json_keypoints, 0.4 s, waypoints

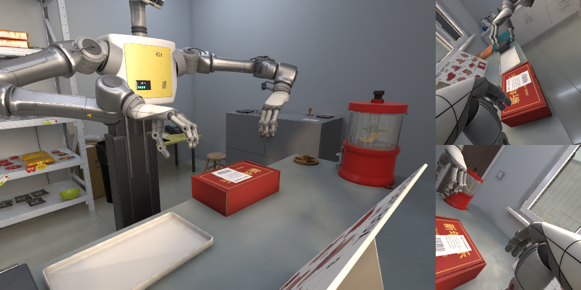R 579 -197 994, 35 19 -92, 80 44 40, 69, tips 12 9 134, 25 93 135, 7 94 135, -12 94 132. L 607 193 986, 0 -1 -100, -23 97 -1, 75, tips 11 -5 134, 25 -96 135, 7 -97 136, -12 -97 131. Base. Camera 1089 -571 1165, -68 69 -25, 71 70 0
{"right": {"points": [536.7, -220.6, 1104.0, 543.2, -217.0, 976.3, 614.4, -177.4, 1011.9], "thumb": [11.7, 8.5, 133.8], "index": [25.0, 93.5, 135.2], "middle": [6.6, 93.8, 135.3], "ring": [-11.6, 93.7, 131.5]}, "left": {"points": [606.5, 193.7, 1106.1, 595.8, 239.4, 985.9, 617.5, 146.8, 986.4], "thumb": [11.2, -5.4, 134.0], "index": [25.0, -96.5, 135.3], "middle": [6.8, -96.9, 135.5], "ring": [-11.6, -97.2, 131.4]}, "base": [0.0, 0.0, 0.000]}

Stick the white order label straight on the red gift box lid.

{"right": {"points": [537.3, -222.3, 1102.5, 543.7, -218.6, 974.6, 615.1, -179.0, 1010.5], "thumb": [12.1, 8.9, 134.0], "index": [24.9, 93.3, 135.2], "middle": [6.6, 93.1, 135.3], "ring": [-11.6, 93.5, 131.5]}, "left": {"points": [581.8, 48.7, 1064.3, 574.4, 114.2, 953.2, 580.8, 20.1, 938.3], "thumb": [11.2, -6.0, 134.0], "index": [25.0, -96.6, 135.3], "middle": [6.7, -97.3, 135.4], "ring": [-11.6, -97.3, 131.4]}}
